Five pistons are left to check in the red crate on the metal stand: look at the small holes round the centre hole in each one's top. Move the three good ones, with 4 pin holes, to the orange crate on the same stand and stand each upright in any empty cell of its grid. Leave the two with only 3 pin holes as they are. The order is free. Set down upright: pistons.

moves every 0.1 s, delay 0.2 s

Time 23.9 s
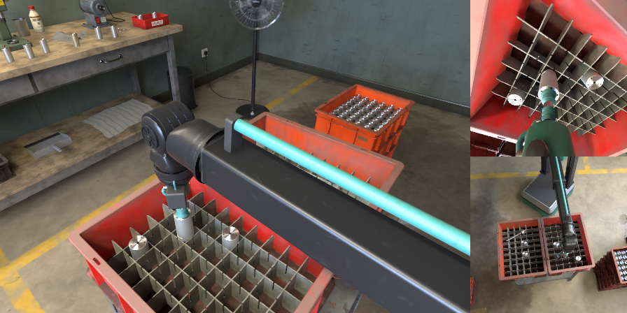C537 R475607350500600500600500509000e494562333

R500490500
hold
R500499500
hold
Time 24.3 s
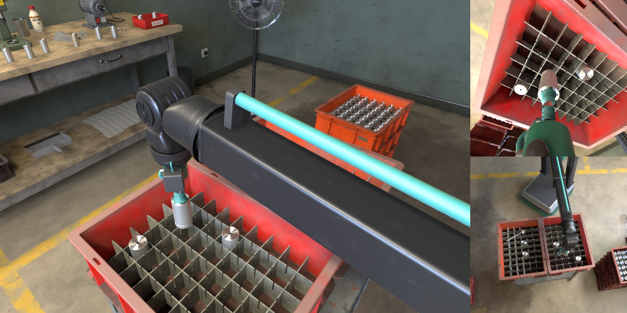C537 R475599350500600500600500509000e494554333

R501498500
R501493501
R503485503
R511476513
R520471523
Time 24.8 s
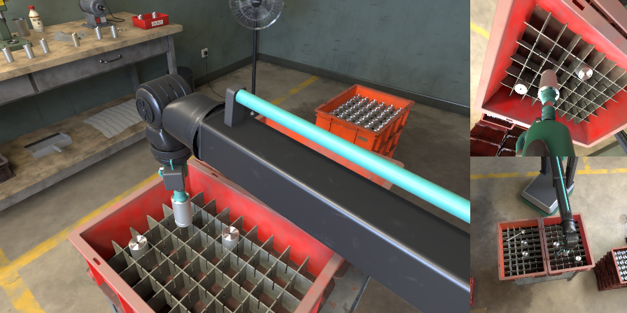C537 R475598350500600500600500509000e494553333

R528476533
R534484540
R536490543
R537495543
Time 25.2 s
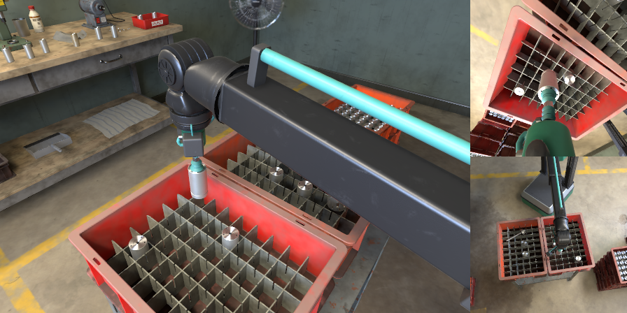C537 R484588361500600500600500509000e501544341

R537499543
R538502544
R537506544
R535512541
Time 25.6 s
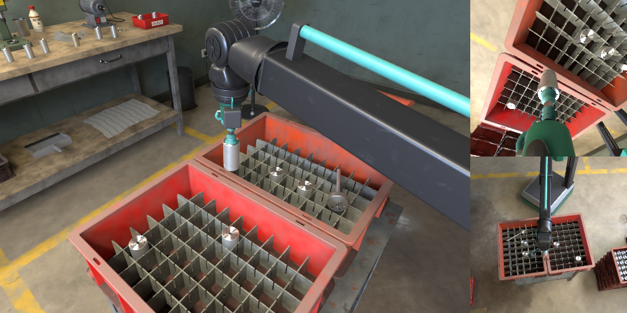C537 R500586380500600500600500509000e515541358

R531521536
R526529531
R518531521
R508527509
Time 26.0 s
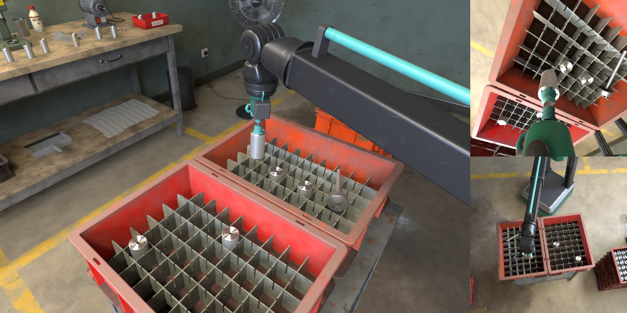C537 R514593396500600500600500509000e528546374

R502517502
R501510500
hold
R500501500
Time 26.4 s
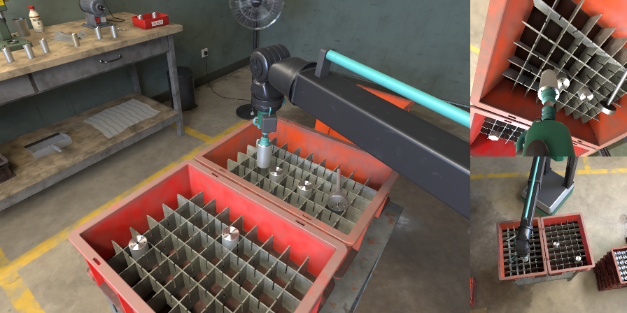C537 R518603400500600500600500509000e532556379

hold
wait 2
R500501499
R500504500
R500509500
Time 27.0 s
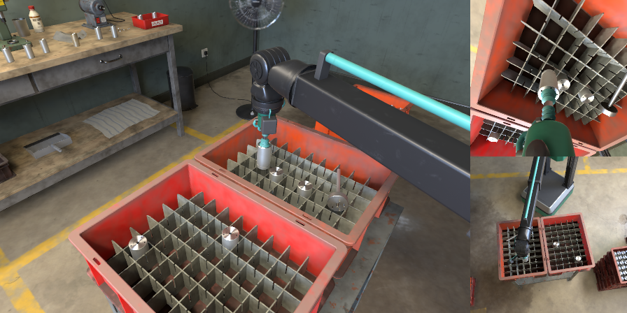C537 R518604400500600500600500509000e532557380

R500512500
R500516500
R500520500
R500521500
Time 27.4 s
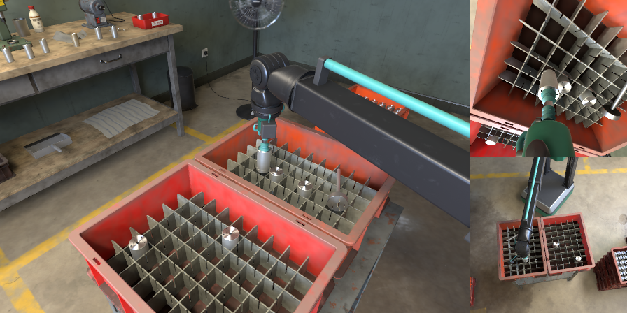C537 R518607400500600500600500509000e532561379

R500519500
R500515500
R500511500
R500507500
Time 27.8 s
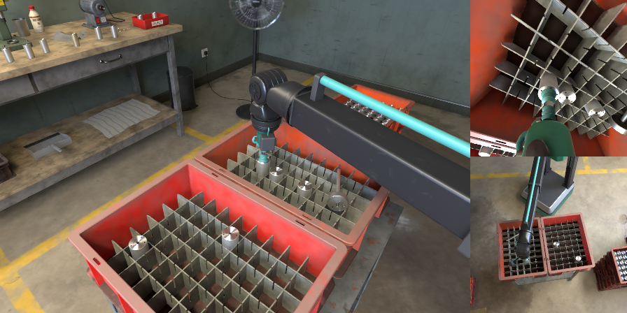C537 R518616400500600500600500509000e532568379

R500505500500500500530
hold
hold
hold
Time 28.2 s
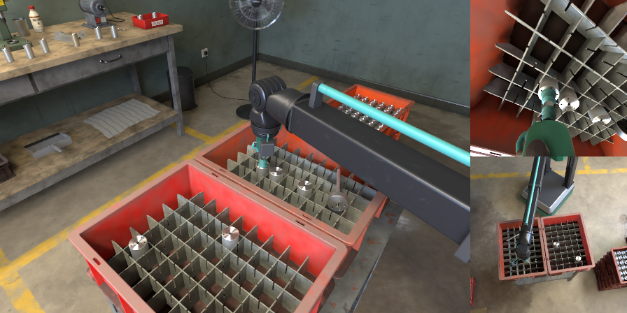C537 R518619400500600501600500509000e532571380

hold
hold
hold
hold
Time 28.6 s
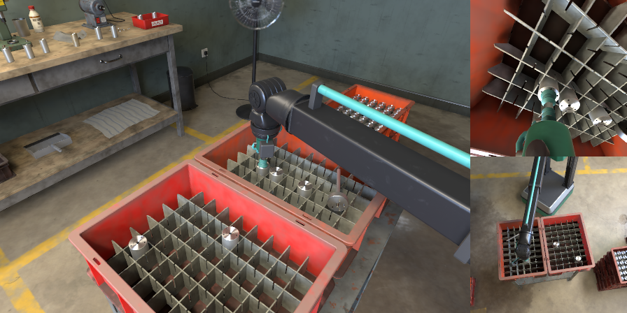C537 R518620400500600500600500509040e532572379

R501498500
R501495500
R500489500
R500481500
R500468500
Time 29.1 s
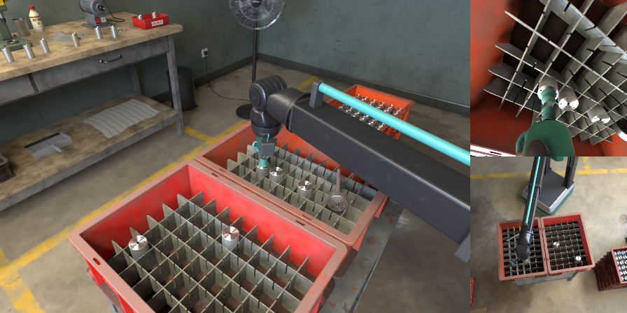C537 R518618400500600500600500509040e532571379

R500458500
R500451500
R500453499
R500464500
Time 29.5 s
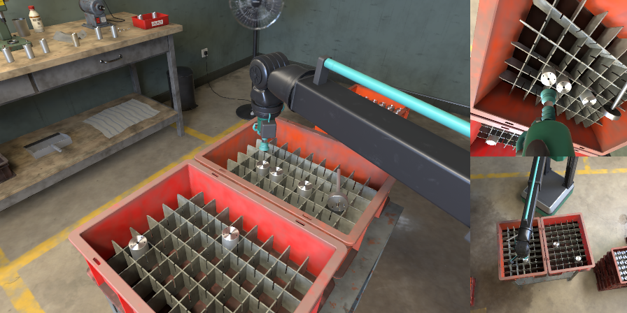C537 R518604400500600500600500509040e532560379

R500477500
R500489500
hold
hold
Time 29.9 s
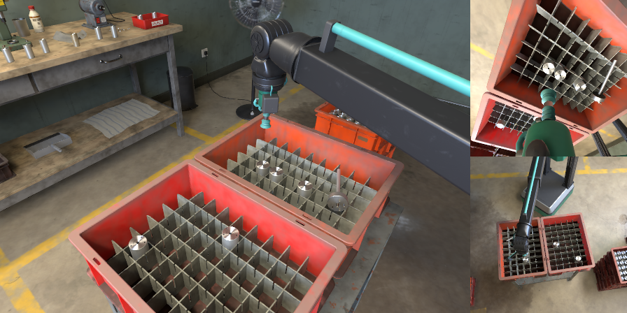C537 R518590400500600500600500509040e532546379

hold
hold
hold
hold
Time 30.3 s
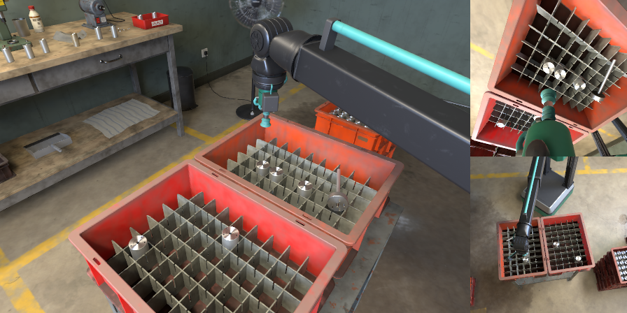C537 R518590400500600500600500509040e532545379

hold
hold
hold
hold
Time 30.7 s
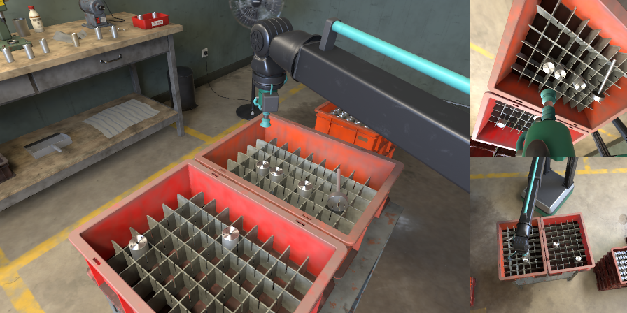C537 R518590400500600500600500509040e532545379

done
